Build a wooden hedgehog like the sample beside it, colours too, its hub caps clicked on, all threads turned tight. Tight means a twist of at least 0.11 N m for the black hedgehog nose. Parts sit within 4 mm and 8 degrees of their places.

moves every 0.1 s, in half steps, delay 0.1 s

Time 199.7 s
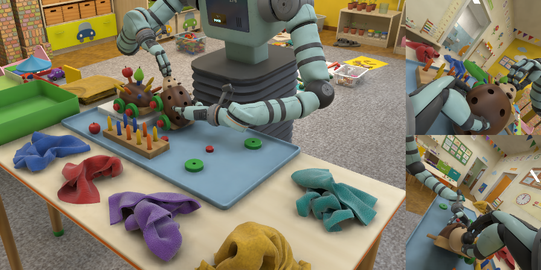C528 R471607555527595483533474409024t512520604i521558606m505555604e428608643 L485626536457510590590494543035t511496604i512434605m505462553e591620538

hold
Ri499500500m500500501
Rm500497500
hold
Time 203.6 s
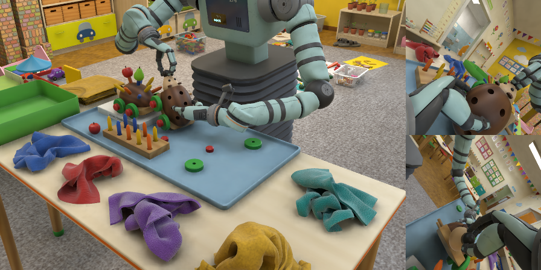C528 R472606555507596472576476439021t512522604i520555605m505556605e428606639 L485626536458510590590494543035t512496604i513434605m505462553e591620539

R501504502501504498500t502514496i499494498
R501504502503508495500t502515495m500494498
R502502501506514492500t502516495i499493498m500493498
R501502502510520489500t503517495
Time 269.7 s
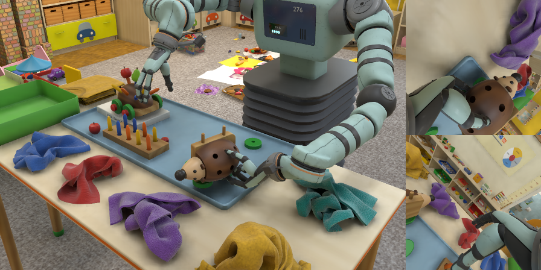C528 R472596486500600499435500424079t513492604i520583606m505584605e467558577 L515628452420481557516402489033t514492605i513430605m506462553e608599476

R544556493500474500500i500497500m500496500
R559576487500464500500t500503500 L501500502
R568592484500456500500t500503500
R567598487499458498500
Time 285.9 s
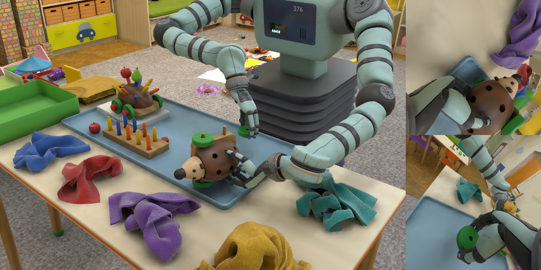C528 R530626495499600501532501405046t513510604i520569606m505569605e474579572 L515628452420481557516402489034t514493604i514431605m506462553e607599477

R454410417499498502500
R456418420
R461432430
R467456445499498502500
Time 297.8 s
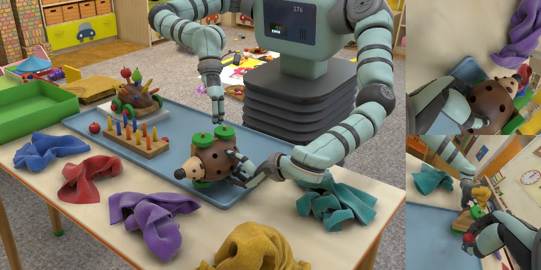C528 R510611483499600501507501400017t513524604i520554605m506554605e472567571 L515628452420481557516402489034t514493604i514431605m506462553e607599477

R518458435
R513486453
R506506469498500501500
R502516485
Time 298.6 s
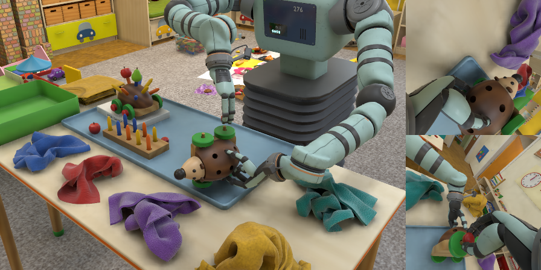C528 R515603466498600501508501400017t513524604i520554605m506554605e484562558 L515628452420481557516402489034t514493604i514431605m506462553e607599477

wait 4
R499500504
hold
Rt499510498
hold
hold
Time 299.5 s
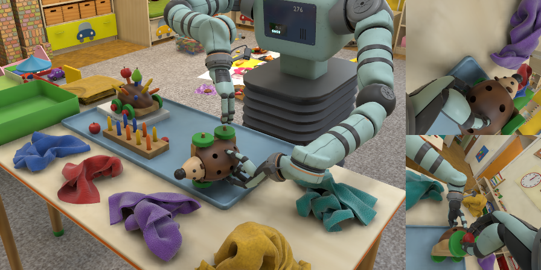C528 R514603466498600501508501400017t513524604i520554605m506554605e484562558 L515628452420481557516402489034t514493604i514431605m506462553e607599477

R499504502499500498500
R496508501501500496500
R496512501501500496500
R499514502t502510497
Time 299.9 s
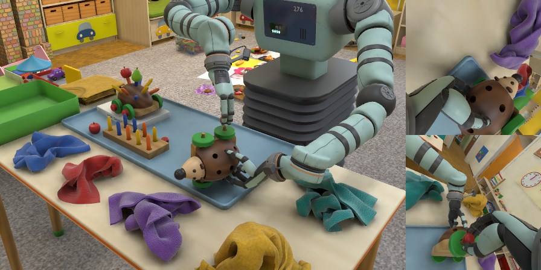C528 R514604466500600501508501400017t512524605i520554605m506554605e484563558 L515628452420481557516402489034t514493604i514431605m506462553e607599477

R501514504
R501510504
R499506504
R499506504
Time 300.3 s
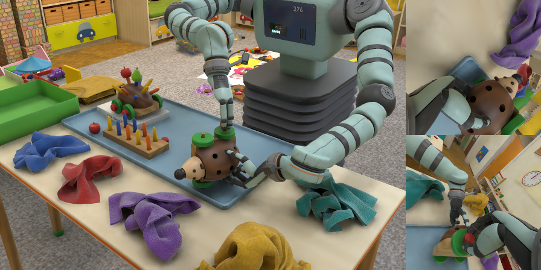C528 R514607466501600501508501400017t513524604i520554605m506554605e484565558 L515628452420481557516402489034t514493604i514431605m506462553e607599477

hold
Lt498471494
hold
hold
R499504504
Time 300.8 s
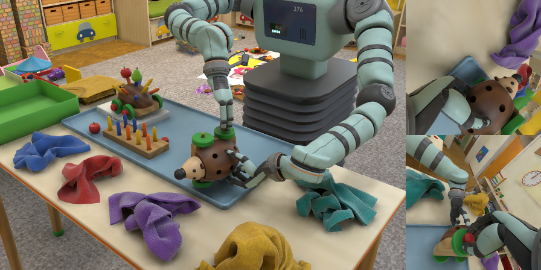C528 R514607466501600501508501400017t513524604i520554605m506554605e484565558 L515628452420481557516402489034t513493604i514431605m506462553e607599477

R499506504499500498500
R499506504
hold
hold
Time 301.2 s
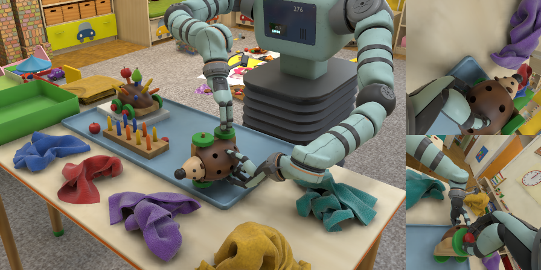C528 R514608466502600501508501400017t513524604i520554605m506554605e484566558 L515628452420481557515402489034t513493604i514431605m506462553e607599476

Rt500507498i500496498m500497499
Rt500502500i500499500m500499500
Rt500499500i500501500m500501500
Rt500499500m500501500
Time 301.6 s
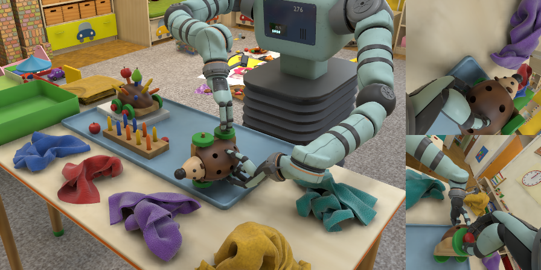C528 R514608466502600501508501400018t513524604i520554605m506555605e484566558 L515628452420481557515402489034t513493604i514431605m506462553e607599476

Rt500498500i500502500m500502500
Rt500498500i500502500m500502500
R501500504t500495500i500507500m500506500
Rt500494500i500507500m500507500
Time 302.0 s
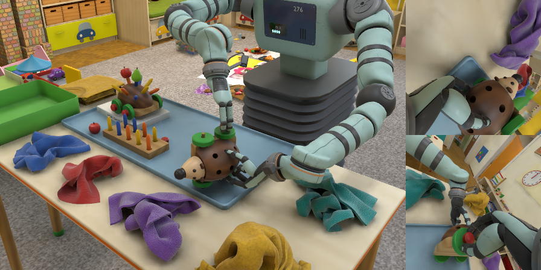C528 R514608466502600501508501400022t513522605i520557605m506557605e484566558 L515628452420481557515402489034t513493604i514431605m506462553e607599476

hold
Rt500497500
Rt500498500
hold
hold
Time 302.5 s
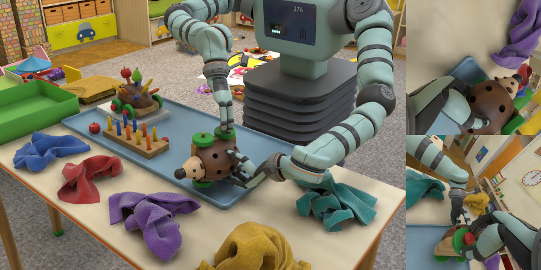C528 R514608466502600501508501400036t513515605i520564605m506564605e484566558 L515628452420481557516402488034t513493604i514431605m506462553e607599476

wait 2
R499494504
R496488507500504500500
R488486518500516500500
R479486530500528500500
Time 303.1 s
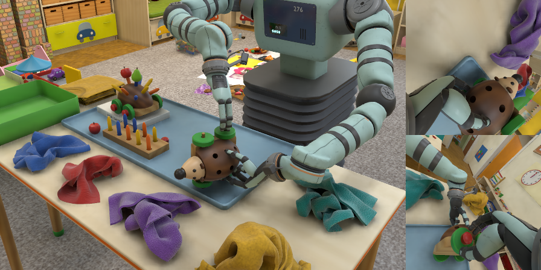C528 R513607467502600501505501400036t513515605i520564605m506564605e483565559 L515628452420481557516402488034t513493604i514431605m506462553e607599476

R466486544500544500500
R455490555500558500500e466464529
R448500563501568502500
R445510568501574502500
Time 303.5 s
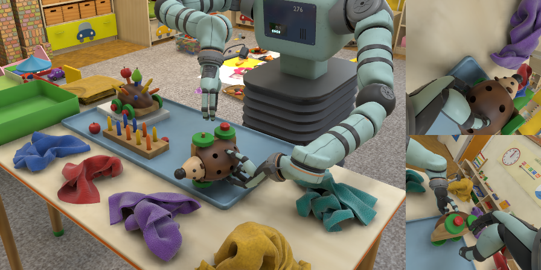C528 R505604477502600500469501405036t513515605i520564605m506564605e477560564 L515628452420481557516402488034t513493604i514431605m506462553e607599477

R445518568502578501500
R445524566502578501500
R446528564502578501500
R446532564502576501500
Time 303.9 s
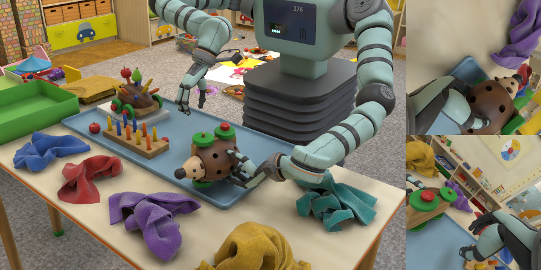C528 R493608491502600499422501438036t513515605i520564605m506564605e472555569 L515628452420481557516402488034t513493604i514431605m506462553e607599477

R448536563502576501500
R450540563502576501500
R458538552502566501500
R466536542502554501500
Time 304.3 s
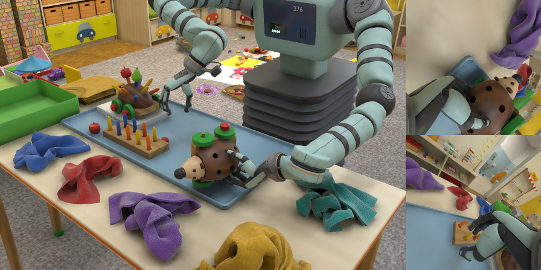C528 R482616504501600499401501489036t513515605i520564605m506564605e471552571 L515628452420481557516402488034t513493604i514431605m506462553e607599477

R473538538502548501500e522460480
R473546540504548499500e558408454
R469550541502552499500e582408441
R469544531499544502500e568452453 Lt500472495
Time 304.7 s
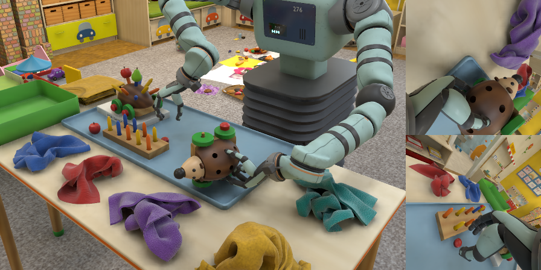C528 R476626512501600501404501526036t513515605i520564605m506564605e477542566 L515628452420481557515402489034t513493604i514431605m506462553e608599476

R478542520499528502500e545494466
R487536514500514500500e523512477 Lt500471494
R496524507
R501514504
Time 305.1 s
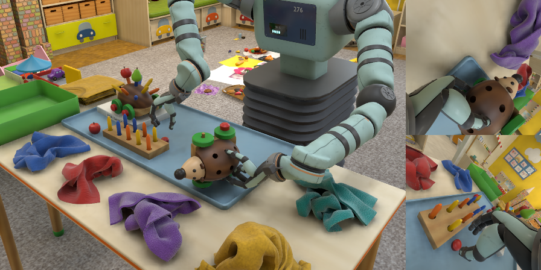C528 R472634516500600500410500544036t513515605i520564605m506564605e487537558 L515628452420481557516402488034t513493604i514431605m506462553e608599476

hold
hold
hold
hold
R501514502
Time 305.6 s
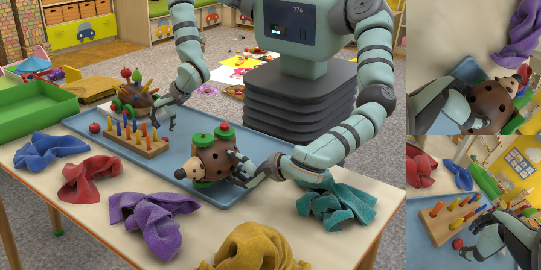C528 R472635516500600500410500544036t513515605i520564605m506564605e488538557 L515628452420481557516402489034t514493604i514431605m506462553e608600476

R501526502500502500500
R502538501e511526487
R502544501
R501536502
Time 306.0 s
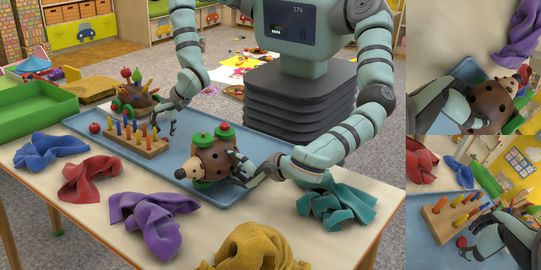C528 R472640516500600500411500545036t513515605i520564605m506564605e489542556 L515628452420481557516402489034t514493604i514431605m506462553e608599476

R499526504
hold
hold
R501502502
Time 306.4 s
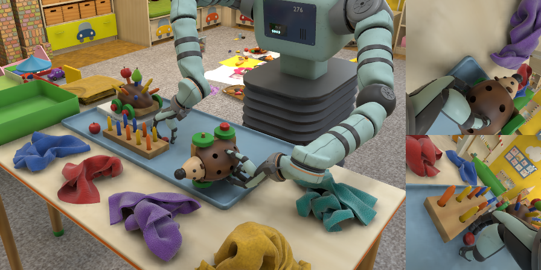C528 R472645516500600500411500545036t513515605i520563605m506564605e489547554 L515628452420481557516402489034t514493604i514431605m506462553e608599476

hold
Rt500503500i500497500m500498500
Rt500509500i500491500m500492500
Rt500512500i500487500m500488500
Rt500512500i500487500m500488500
Rt500502499i500497499m500499499
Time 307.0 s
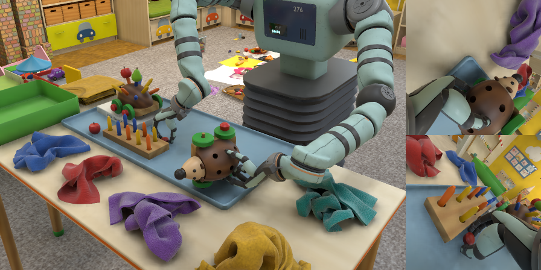C528 R472645516500600500411500545023t513522605i520558606m506557605e489547554 L515628452420481557516402489034t514493604i514431605m506462553e607599476

Rt500505498i499498498m499499498
Rt501510497i499497498m499497498
Rt501510497
Rt501510497i499496499m500495499
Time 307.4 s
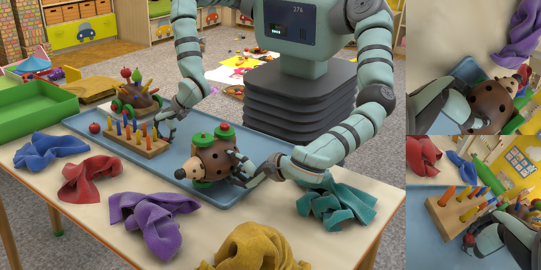C528 R472645516500600500411500545019t513524604i520554605m505555605e489547554 L515628452420481557516402489034t514493604i514431605m506462553e607599476

R499494502i499495499
R502484501498498501500
R515468494500488500500
R529454486500476500500t500509498
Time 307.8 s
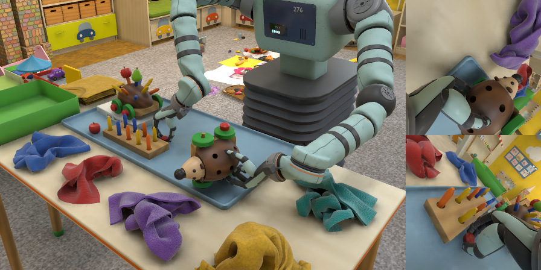C528 R472644516500600500410500544017t513525604i520555605m505555605e489545555 L515628452420481557516402489034t514493604i514431605m506462553e608599476

R547438475501462502500
R561428465501452502500
R569422455502442499500
R570422444502434499500
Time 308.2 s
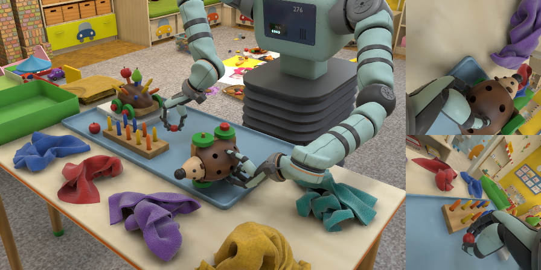C528 R482630510499600500402499519018t513524604i520554605m505555605e493534555 L515628452420481557516402489034t514493604i514431605m506462553e608599476

R566424435502432499500
R559428427502432499500
R548432415500430500500
R539436405499430498500
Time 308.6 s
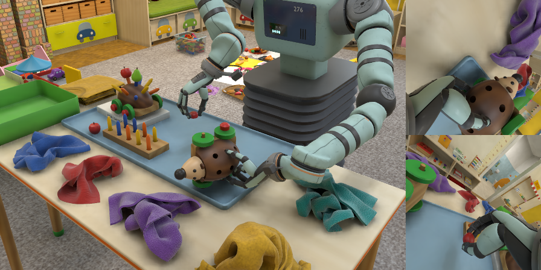C528 R496613495498600502405499468018t513524604i520554605m505555605e496525557 L515628452420481557516402489034t514493604i514431605m506462553e607599476

R528446400499430498500
R514456397500432500500
R501474402500440500500
R494492415498448499500
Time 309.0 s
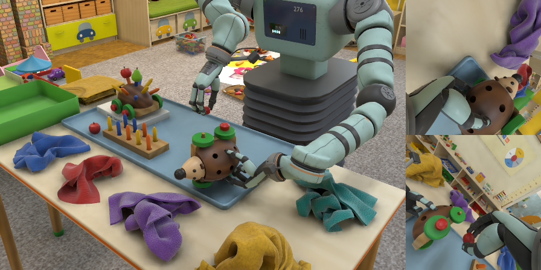C528 R503601473497600502434500425018t513524604i520554605m505555605e495531556 L515628452420481557516402489034t514493604i514431605m506462553e607599476

R492508438498462499500
R492520463498478499500
R495524483498490499500
R498522499
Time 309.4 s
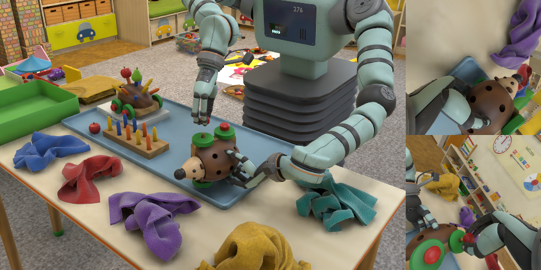C528 R502601458497600502459501409018t513524604i520554605m505555605e497543551 L515628452420481557516402488034t514493604i514431605m506462553e608599476

R499514504
R499506504498500501500
hold
hold
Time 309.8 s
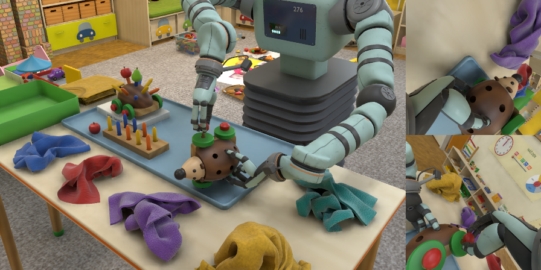C528 R502604457497600501460500408018t513524604i520554605m505555605e497545550 L515628452420481557516402489034t514493604i514431605m506462553e608599476

hold
R499504504499500504500e508498498
R499508504496500507500e509496494
R501510504
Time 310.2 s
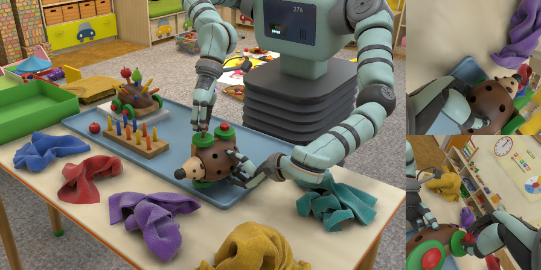C528 R501604457495600500460498408018t513524604i520554605m505555605e497545550 L515628452420481557516402489034t514493604i514431605m506462553e608599476

R501510504499500502500
R499510504
R499510504
hold
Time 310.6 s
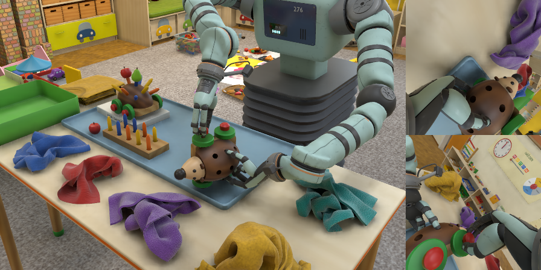C528 R501606457493600499461497408018t513524604i520554605m505555605e498545550 L515628452420481557516402489034t514493604i514431605m506462553e608599476

R499504504
R499504504
Rt499509498m500494498
hold
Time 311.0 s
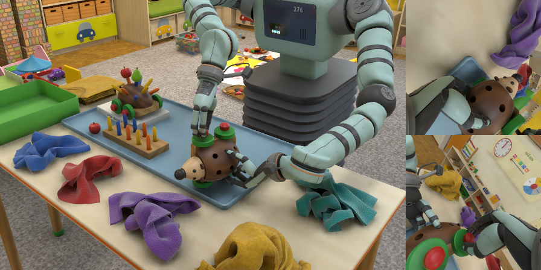C528 R501607457493600499461497408018t513524604i520554605m505555605e498546550 L515628452420481557516402489034t514493604i514431605m506462553e608599476

hold
R501504504503500503500
R501508504503500505500
R502506506503500503500t501510497i500496499
